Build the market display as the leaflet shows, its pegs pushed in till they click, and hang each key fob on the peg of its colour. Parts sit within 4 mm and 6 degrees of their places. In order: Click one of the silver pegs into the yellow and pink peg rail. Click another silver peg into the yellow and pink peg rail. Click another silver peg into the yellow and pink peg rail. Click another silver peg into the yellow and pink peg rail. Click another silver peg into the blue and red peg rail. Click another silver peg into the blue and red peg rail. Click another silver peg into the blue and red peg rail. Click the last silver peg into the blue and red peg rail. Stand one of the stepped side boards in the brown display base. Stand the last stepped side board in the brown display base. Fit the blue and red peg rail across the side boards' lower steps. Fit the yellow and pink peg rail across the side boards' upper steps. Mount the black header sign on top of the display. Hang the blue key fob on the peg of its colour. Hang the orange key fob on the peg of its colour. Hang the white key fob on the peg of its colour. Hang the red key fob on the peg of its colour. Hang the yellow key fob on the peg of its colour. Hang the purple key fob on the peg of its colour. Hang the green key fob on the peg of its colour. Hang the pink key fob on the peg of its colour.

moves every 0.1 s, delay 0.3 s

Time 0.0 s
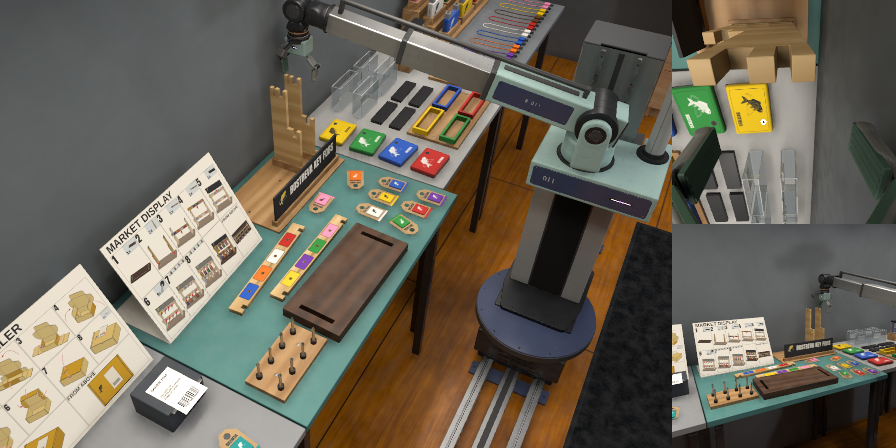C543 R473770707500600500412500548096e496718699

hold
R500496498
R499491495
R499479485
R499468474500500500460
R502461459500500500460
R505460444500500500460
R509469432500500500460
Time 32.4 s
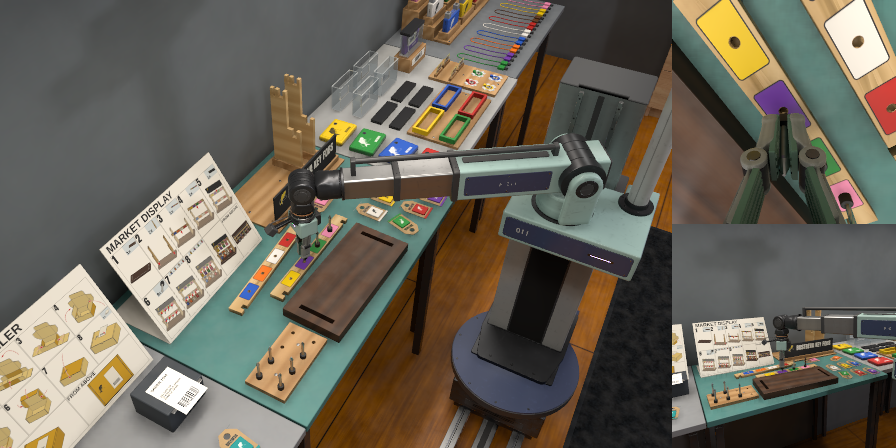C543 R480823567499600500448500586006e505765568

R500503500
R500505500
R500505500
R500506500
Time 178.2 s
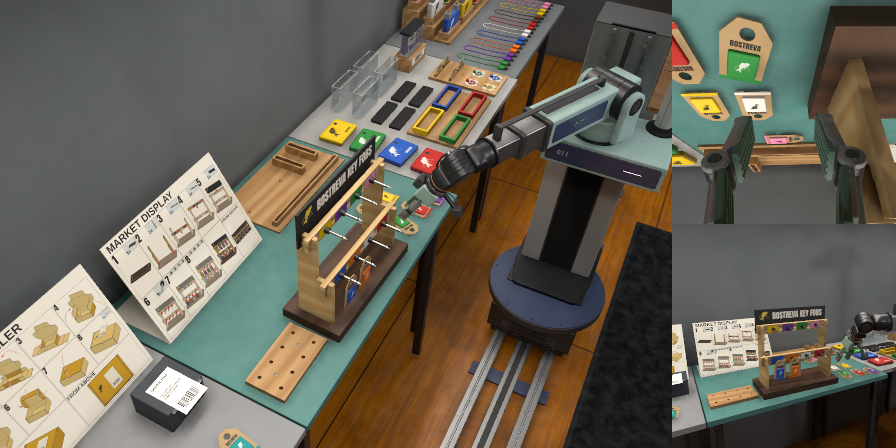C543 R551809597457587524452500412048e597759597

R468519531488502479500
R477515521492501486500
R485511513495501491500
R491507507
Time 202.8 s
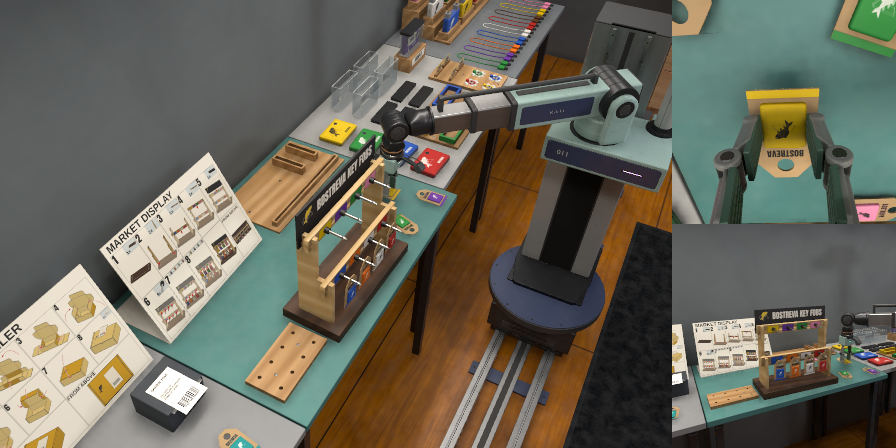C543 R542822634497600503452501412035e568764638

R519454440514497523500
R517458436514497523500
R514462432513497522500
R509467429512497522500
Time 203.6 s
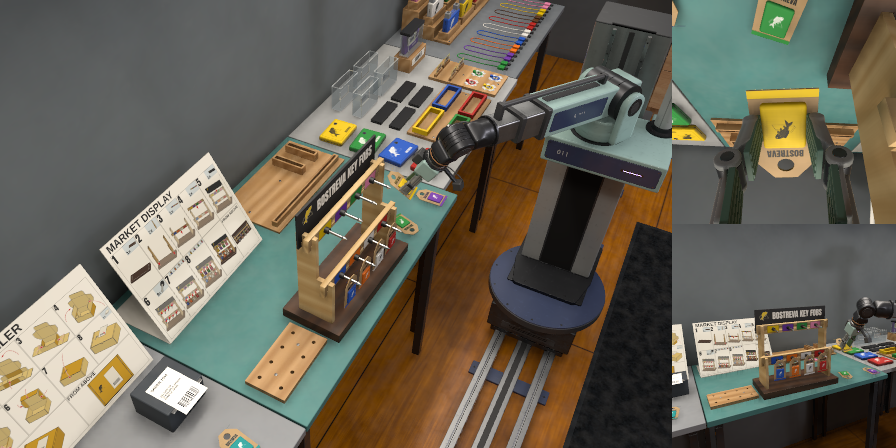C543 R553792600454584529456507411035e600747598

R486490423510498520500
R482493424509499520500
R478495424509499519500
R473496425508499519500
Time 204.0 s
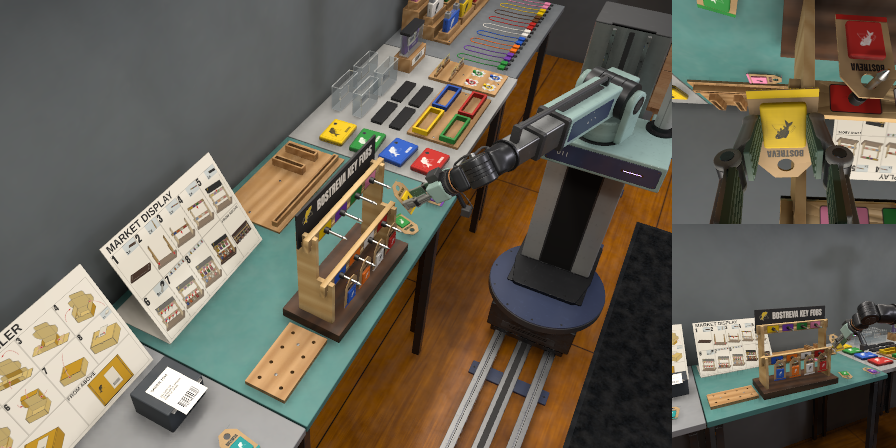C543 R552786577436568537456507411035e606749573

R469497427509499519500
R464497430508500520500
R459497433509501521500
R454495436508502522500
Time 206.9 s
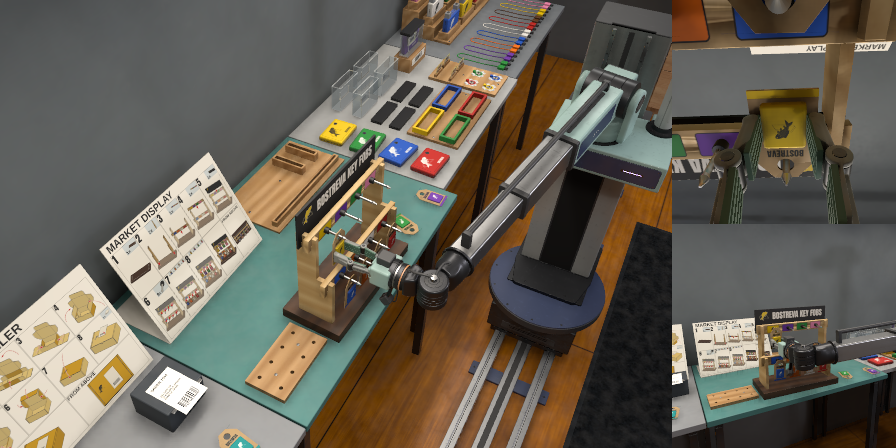C543 R507779522415501552448500415035e571776512

hold
hold
hold
hold
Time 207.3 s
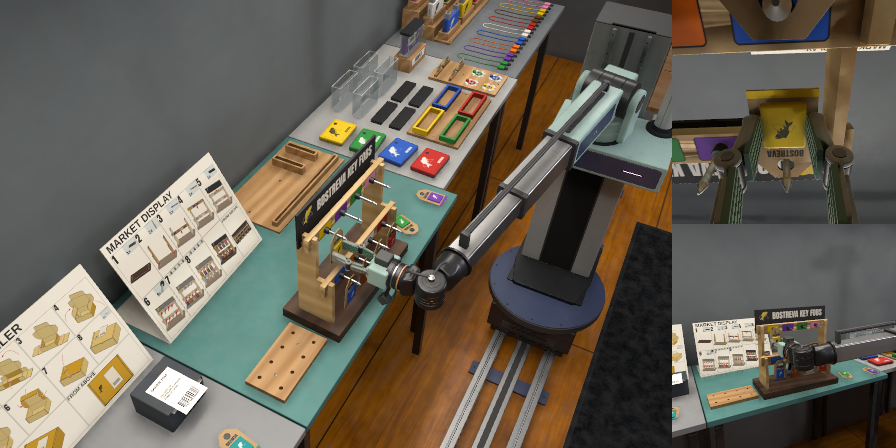C543 R506779523415500552448500415045e571777512

hold
hold
hold
hold
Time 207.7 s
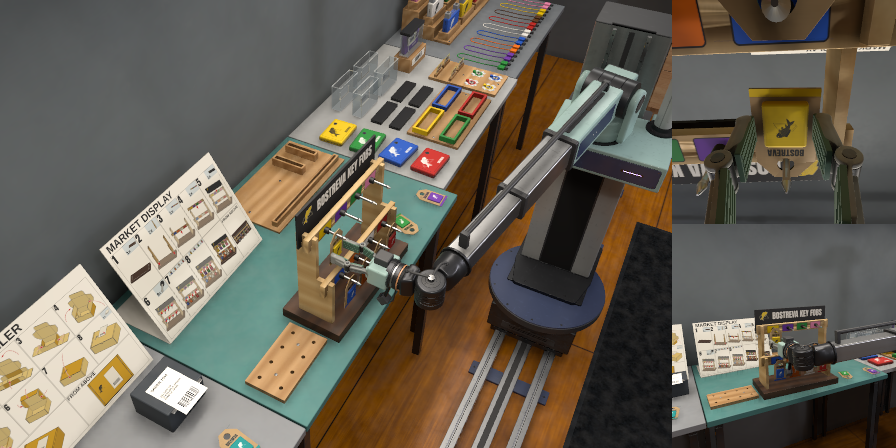C543 R506779523415500552448500415045e571777512

R505500497
R512500493
R524500488
R535501486499500499500
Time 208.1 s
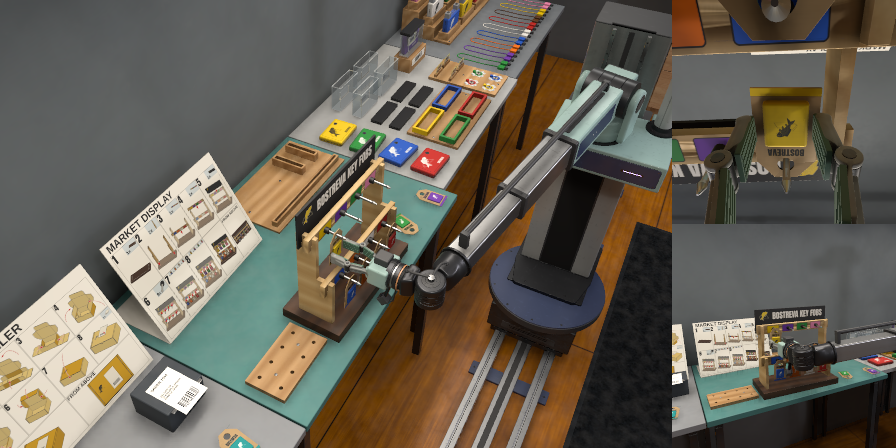C543 R506779523415500552448500415045e571777512

R546504497496500492500
R553507512491501484503
R555509532488501478500
R554510547486501475500
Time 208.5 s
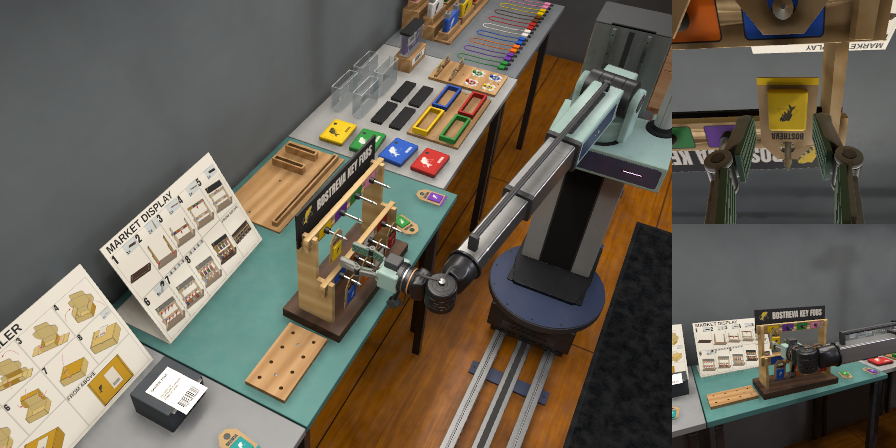C543 R515779519415502552448500414045e579776509

R549511558487500476500
R544511564487500478500
R540511566489500480500
R537512568489500481500
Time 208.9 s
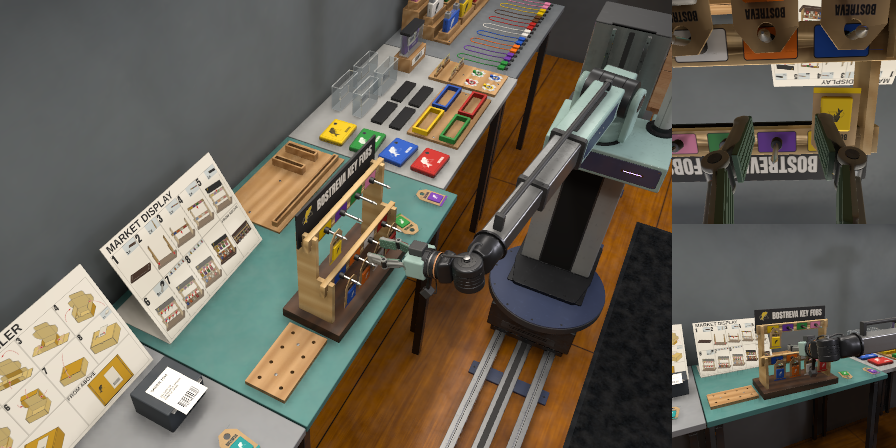C543 R530782529418526551448501415048e590768517

R535512569490500482500
R534513570490500483500
R533514570491500484500
R531514570491499484500
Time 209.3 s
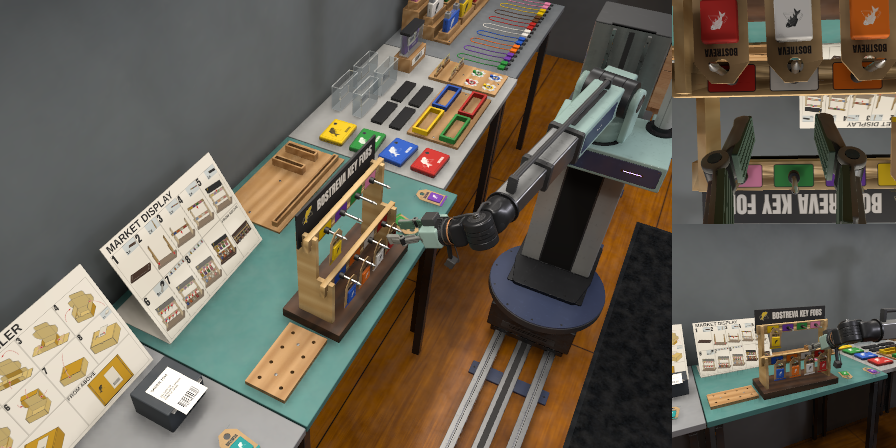C543 R542785549426549546448502414048e599759540

R530516571491499484500
R530517571491499484500
R530519571491500484500
R529520570490500483500
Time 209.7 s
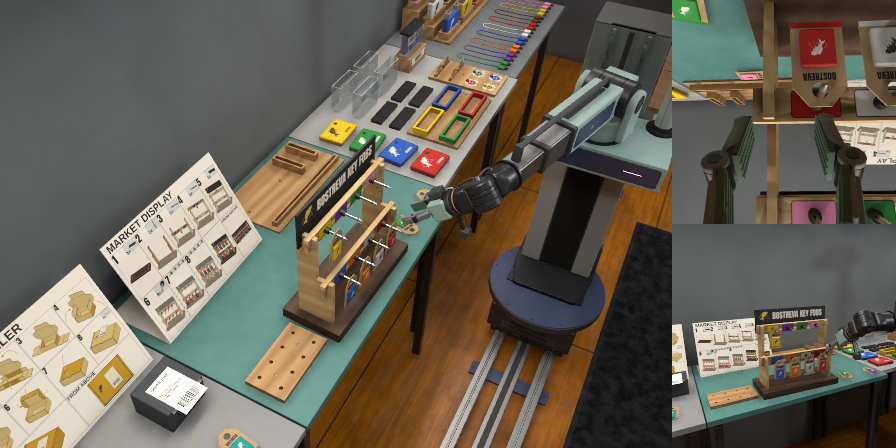C543 R552790571435565540449502414048e606754564

R528523569490500482500
R528526568489499481500
R528530567488499480500
R527532566488499479500
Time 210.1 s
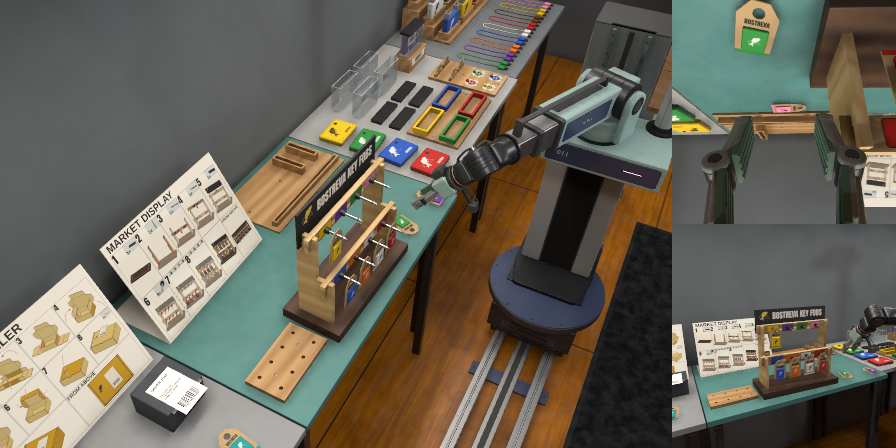C543 R561796593448579532450502413048e610752588

R527535564486499477500
R526537561486499475500
R523537554485499475500
R520534546486499477500
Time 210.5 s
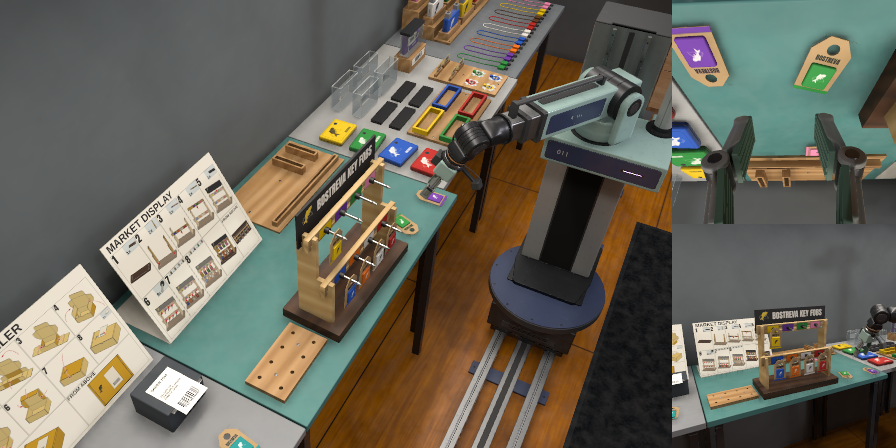C543 R570805614466592520452502413048e611753612

R514527534489499482500
R511521524493499487500
R506514514
R504509508
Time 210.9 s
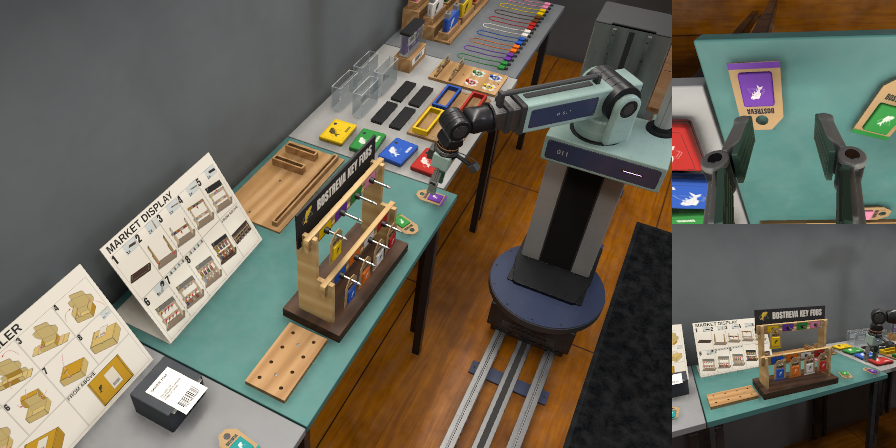C543 R577816631491599505453500412048e607759634

R502505504499500499500
hold
R500501501
hold
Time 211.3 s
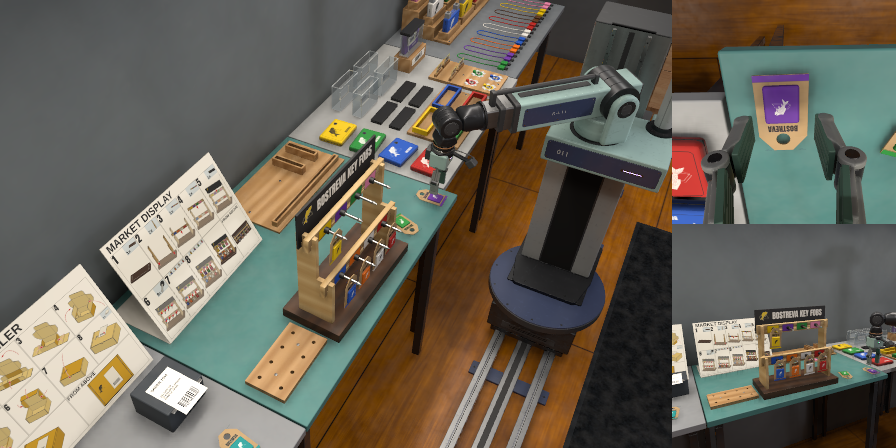C543 R579821636500600500454500411048e604763641

hold
R499504500
R499510501501500500500
R499517501
R499523501
R499522500
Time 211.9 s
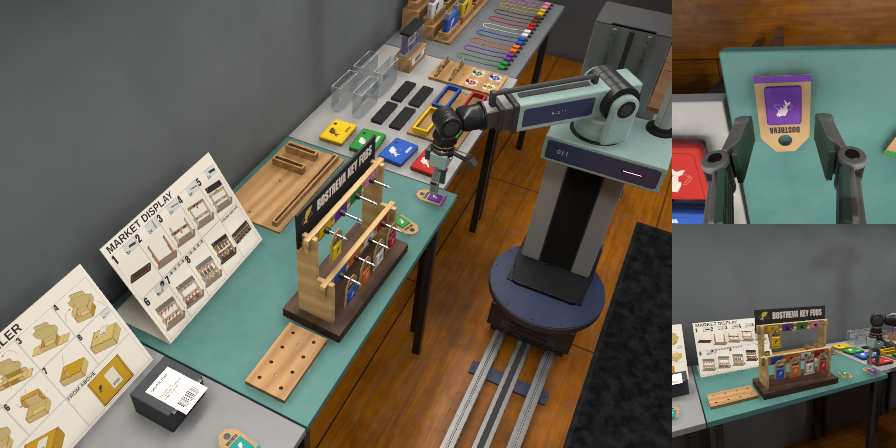C543 R579822636500600500454500411048e604763642

R499519500
R500513500
R500509500
hold
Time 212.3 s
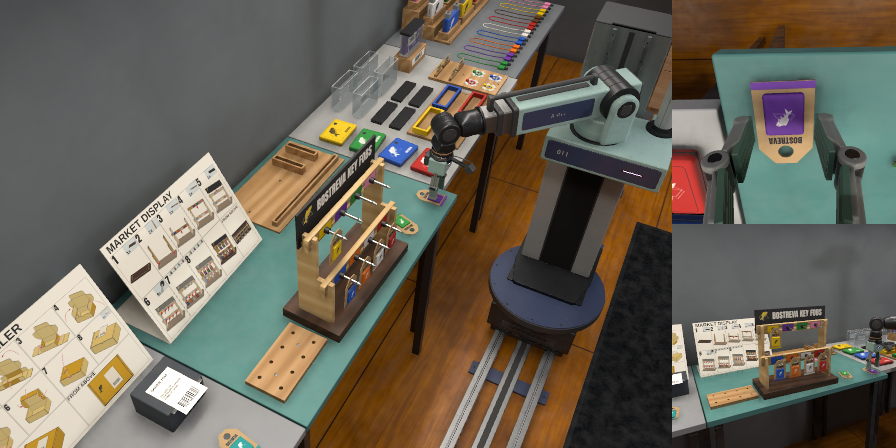C543 R579828637500600500454500411048e603768642

hold
hold
R500500500500500499480
hold
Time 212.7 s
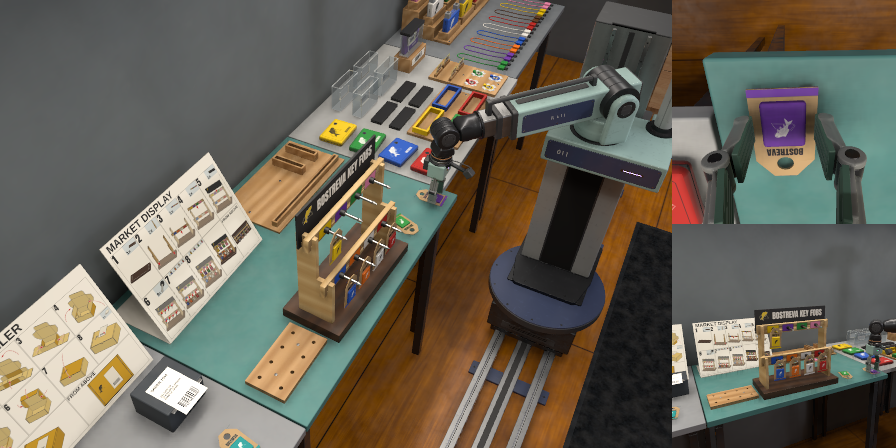C543 R579831637500600501454500411048e603771642

hold
R500500500500500500500
hold
hold
hold
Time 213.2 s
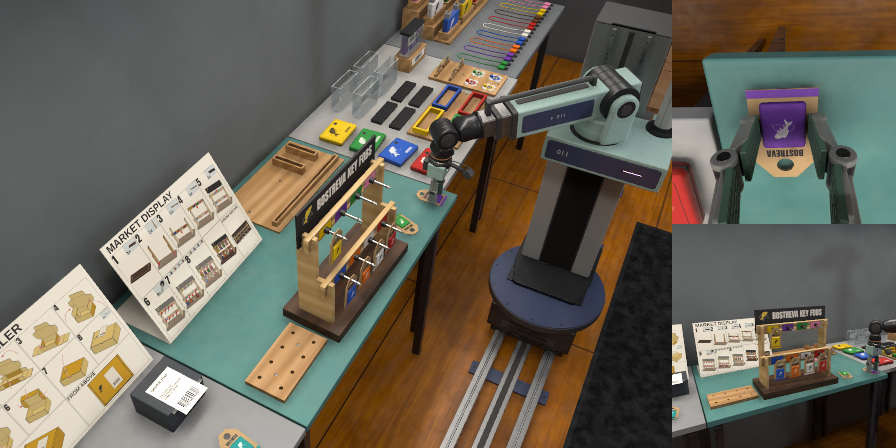C543 R579831637501600501454501411035e603771642

R500500500500500500504
hold
hold
hold
hold
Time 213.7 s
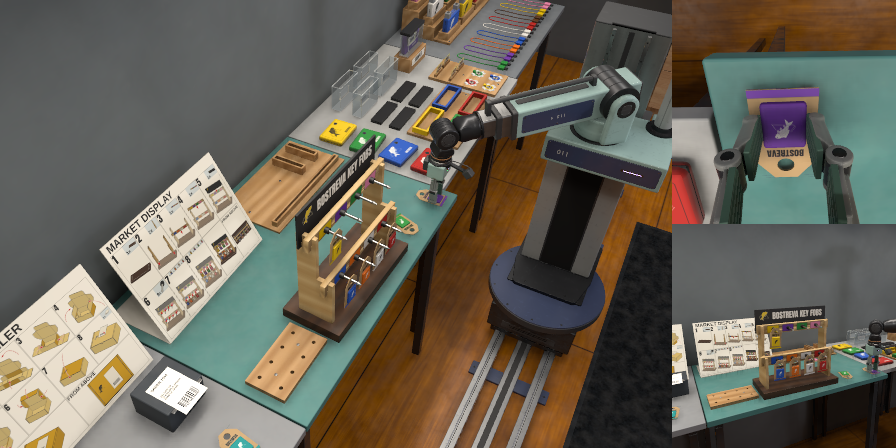C543 R579831637500600501454501411035e603771642

R500494500
R500487499
R499475496501500503500
R497464490503500506500
R494453480507499514500
R490445469511499521500
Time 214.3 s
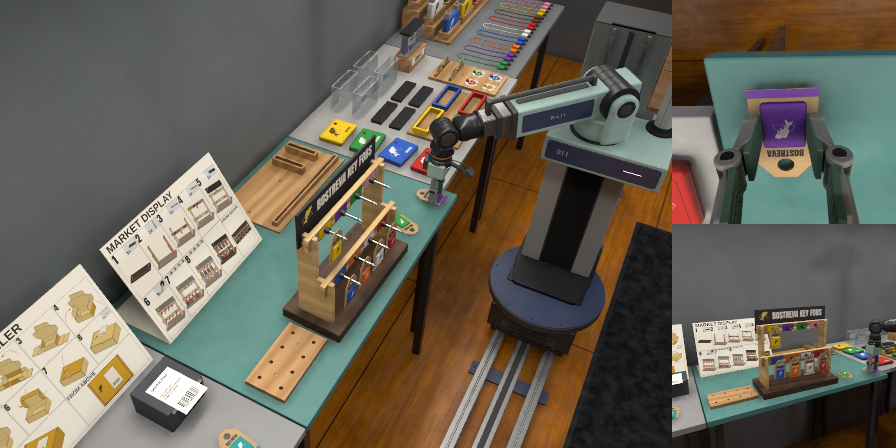C543 R579830637500600501454501411035e603770642

R487442459514499527500
R484441452515500530500
R482443447514500530500
R480445443514500529500
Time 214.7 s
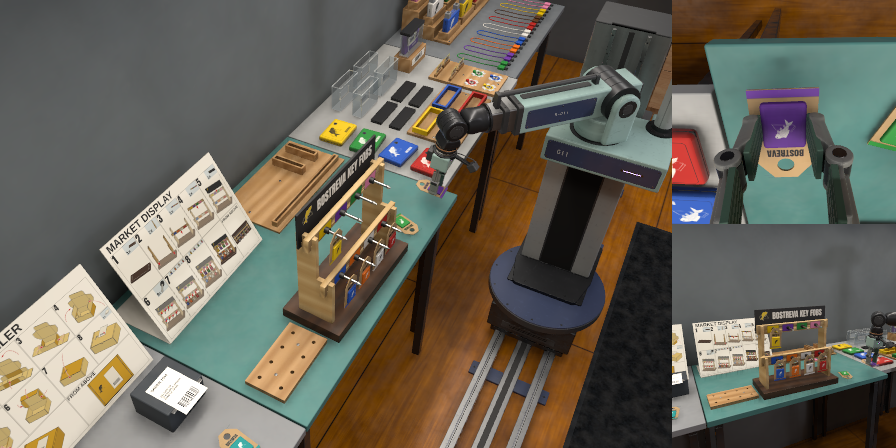C543 R577817632489599506454501411035e607760636

R479448440513499528500
R478452438513500527500
R476456435512500527500
R475461433512500526500
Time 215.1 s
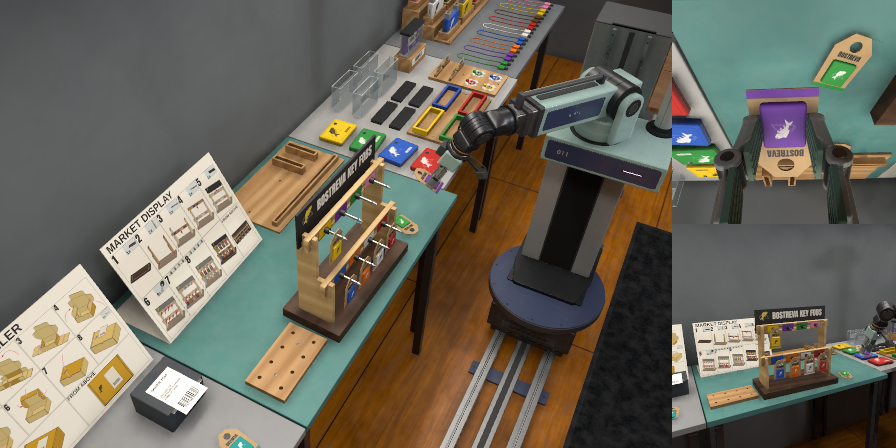C543 R571797615457587523454501411035e618749612

R473466430512500525500
R471471429512501525500
R469476429512501524500
R468481428512501523500
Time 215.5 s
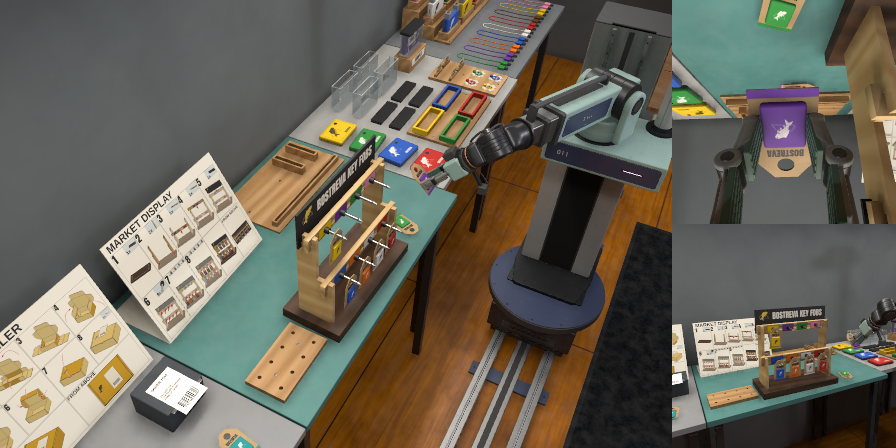C543 R565785598437571533454500411035e620747595

R466486429511501522500
R465492429511501521500
R462497430510502520500
R461501431511502519500
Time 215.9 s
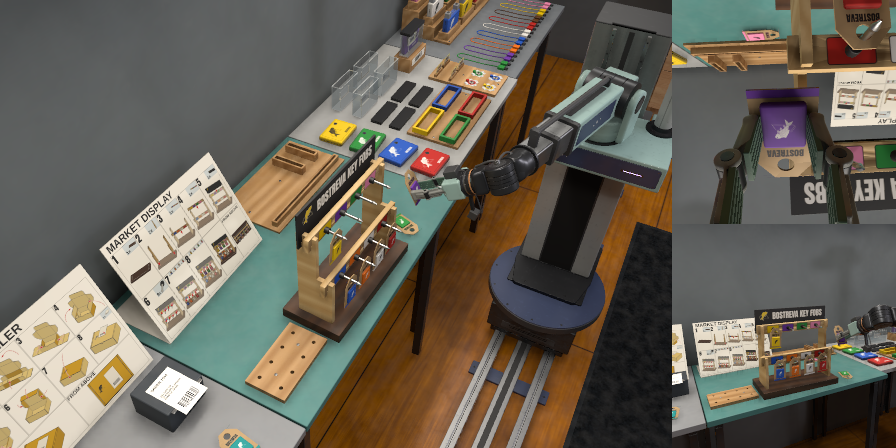C543 R556777576422548541453499412035e616751571

R457505433510502518500
R455508437511502517500
R456510447510502515500
R458510459508502512500
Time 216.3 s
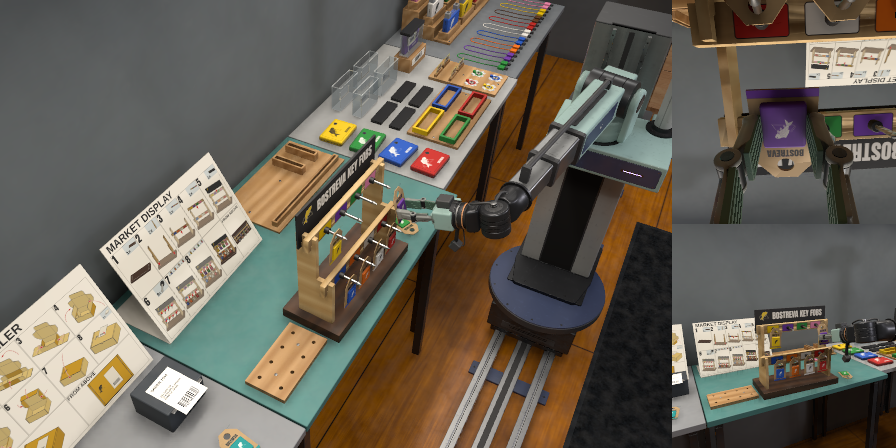C543 R543775551415522548451499413035e605763541

R465508475506501508500
R473505487
R483503496502500502500
R490501500
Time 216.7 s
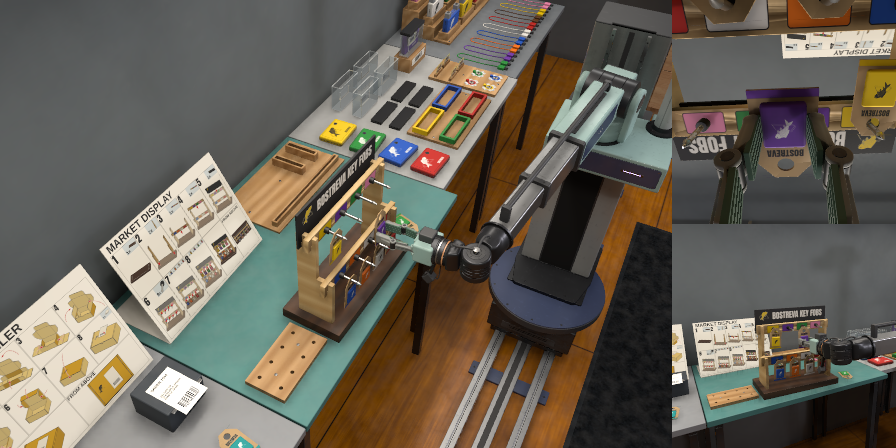C543 R531778536414505551449500414035e595773527

hold
R497500501
hold
hold
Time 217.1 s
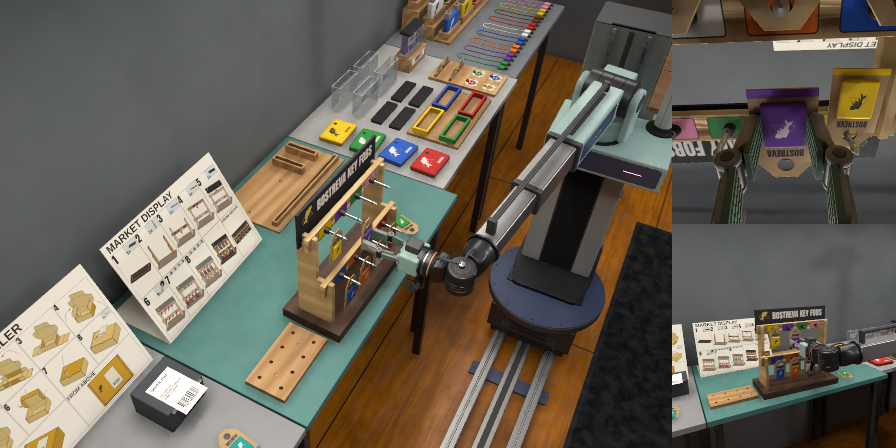C543 R524779533414500552448501414035e588777523

R500500500
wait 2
R498499501
R496498503499501500500
R492498506
R489498508
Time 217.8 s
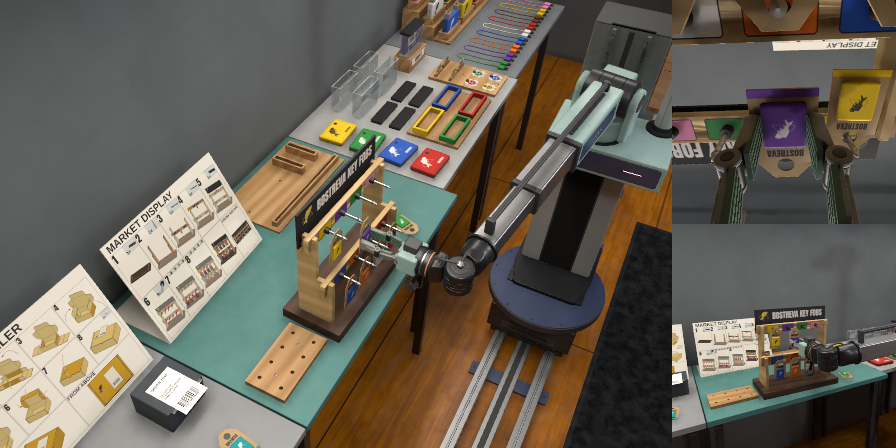C543 R523779533414500552448501414035e587777523

R486499509
R485499509
R486500508
R488501507
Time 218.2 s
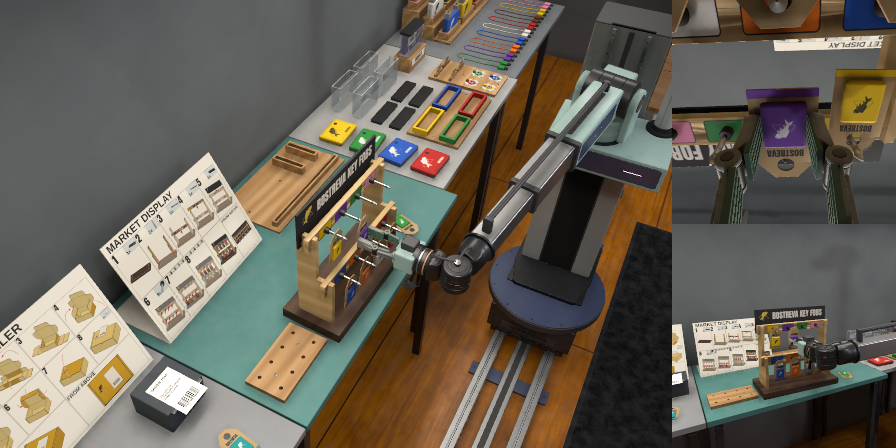C543 R521778535415500552448500415035e585776524

R491502506
R494503504
hold
R499501501500500500510
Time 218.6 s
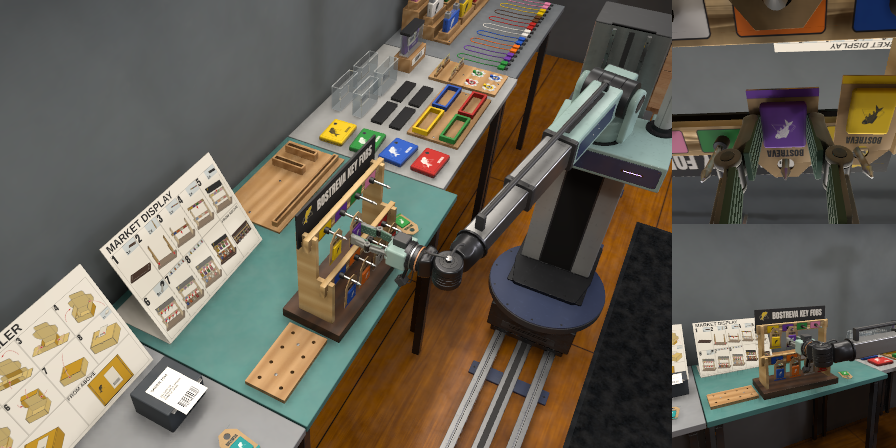C543 R516778537415500552448500415035e581776527

hold
hold
hold
hold
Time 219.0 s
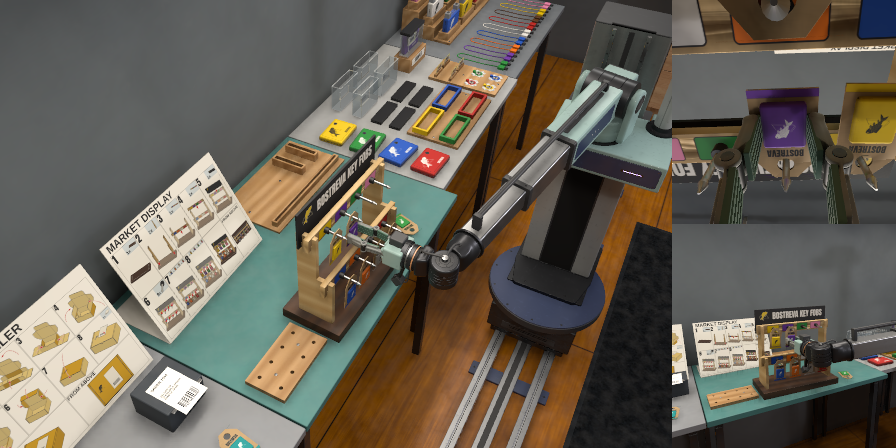C543 R515779538415500552448500415035e580776527

hold
hold
hold
R505500497
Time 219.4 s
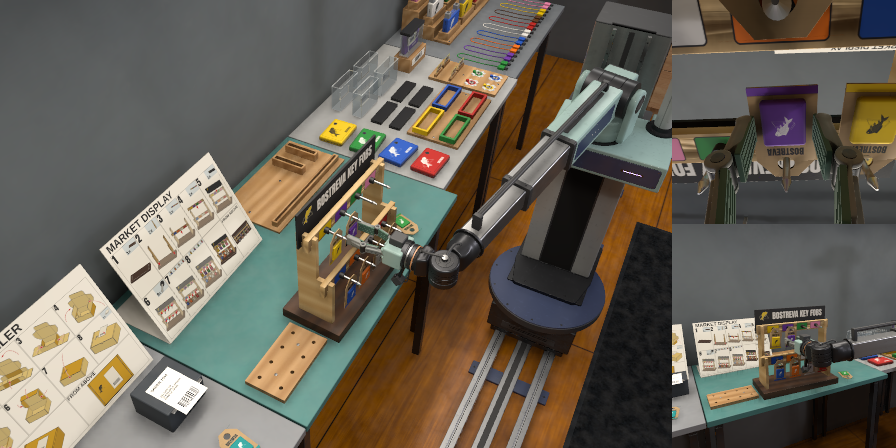C543 R515779538415500552448500415045e580776527

R512500493
R522500487498501500500
R530501485496502500500
R532501488489506499500
R531502494481510500500
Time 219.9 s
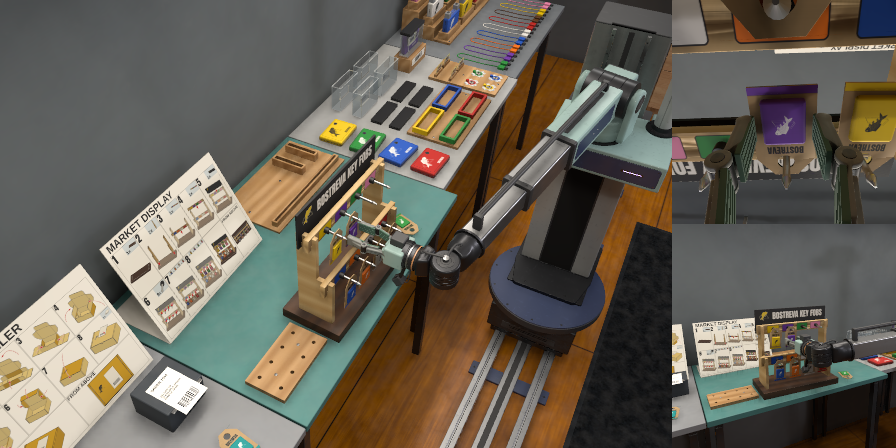C543 R516779538415500552448500415045e581776527

R528503502475515501500
R527504507471518503500
R527504511471521506500
R526505515471522508503
